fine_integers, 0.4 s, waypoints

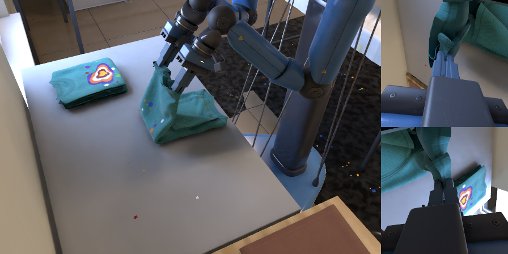R 438 -90 180, 59 0 -81, 81 -8 58, 7. L 448 43 180, 59 0 -81, -81 7 -59, 3. Base. Camera 764 786 832, -31 -64 -71, -90 43 0
43849,-8993,18042,19422,17972,6249,670,44774,4255,17986,-17835,19200,-5764,290,0,0,0

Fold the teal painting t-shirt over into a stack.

39123,-8694,15929,18882,17463,6966,680,40168,4913,15890,-17281,18743,-6452,0,-17,1,0
